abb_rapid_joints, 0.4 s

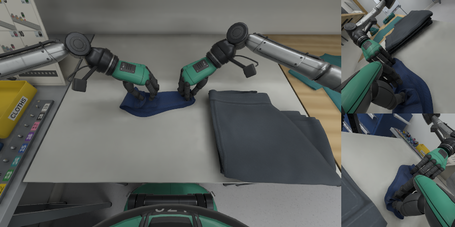R joints 78 44 -74 94 114 -71 -70, 466 -66 817, -4 12 -99, -34 93 12, 0, tips 15 40 125, 21 53 126, 4 53 125, -13 47 122, -28 48 109. L joints 84 59 -83 110 114 -52 -53, 447 82 836, -1 -17 -99, 0 99 -17, 18, tips 14 -29 124, 21 -61 124, 4 -63 125, -12 -62 121, -28 -64 109. Torso joints 184. Base. Head 0 48. Camera 161 0 1211, 51 0 -86, 0 -100 0
T_ROB_R: MoveAbsJ [77.5,43.9,-74.3,93.6,113.7,-71.1,-69.8], vmax, fine, tool0;
T_ROB_R: g_MoveTo 0.0;
T_ROB_R: Set_thumb [14.8,40.4,124.8];
T_ROB_R: Set_index [21.3,53.3,126.3];
T_ROB_R: Set_middle [4.0,52.5,125.5];
T_ROB_R: Set_ring [-12.6,46.8,121.8];
T_ROB_R: Set_little [-28.1,48.5,108.8];
T_ROB_L: MoveAbsJ [83.7,58.6,-83.3,110.0,114.2,-51.6,-52.7], vmax, fine, tool0;
T_ROB_L: g_MoveTo 17.9;
T_ROB_L: Set_thumb [14.2,-29.3,124.4];
T_ROB_L: Set_index [21.0,-61.2,124.5];
T_ROB_L: Set_middle [3.7,-63.1,125.2];
T_ROB_L: Set_ring [-12.4,-62.0,121.4];
T_ROB_L: Set_little [-28.0,-63.9,109.4];
Set_torso [183.6];
Set_base [0.0,0.0,0.0];
Set_head [-0.1,48.0];

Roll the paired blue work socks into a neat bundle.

T_ROB_R: MoveAbsJ [77.4,43.8,-74.5,93.4,113.5,-71.1,-69.9], vmax, fine, tool0;
T_ROB_R: g_MoveTo 0.5;
T_ROB_R: Set_thumb [20.2,80.2,102.2];
T_ROB_R: Set_index [18.9,29.1,114.3];
T_ROB_R: Set_middle [4.7,40.5,120.0];
T_ROB_R: Set_ring [-12.6,46.9,121.8];
T_ROB_R: Set_little [-28.0,48.4,108.8];
T_ROB_L: MoveAbsJ [83.8,57.7,-83.3,110.0,113.6,-51.2,-51.8], vmax, fine, tool0;
T_ROB_L: g_MoveTo 27.3;
T_ROB_L: Set_thumb [15.0,-26.4,124.3];
T_ROB_L: Set_index [20.9,-67.3,125.4];
T_ROB_L: Set_middle [3.7,-67.2,125.3];
T_ROB_L: Set_ring [-12.5,-67.9,121.4];
T_ROB_L: Set_little [-27.3,-69.9,109.4];
Set_base [0.1,0.1,0.0];
Set_head [0.0,48.0];
